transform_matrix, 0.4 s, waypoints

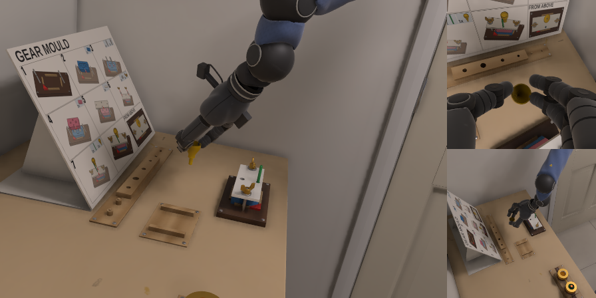R 871 -311 929, 59 -18 -79, -5 -98 19, 24, tips 0 -24 176, 15 21 177, -15 23 178. Base. Camera 438 355 1243, 44 -81 -38, -84 -52 16
matrix: 0.805 -0.054 0.591 0.871 0.070 -0.980 -0.184 -0.311 0.590 0.189 -0.785 0.929; gripper: 0.024; thumb: 0.000 -0.024 0.176; index: 0.015 0.021 0.177; middle: -0.015 0.023 0.178
base: 0.000 0.000 0.000

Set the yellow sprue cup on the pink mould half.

matrix: 0.805 -0.015 0.594 0.778 0.102 -0.982 -0.162 -0.342 0.585 0.191 -0.788 0.943; gripper: 0.009; thumb: 0.000 -0.021 0.176; index: 0.015 0.020 0.178; middle: -0.015 0.018 0.177
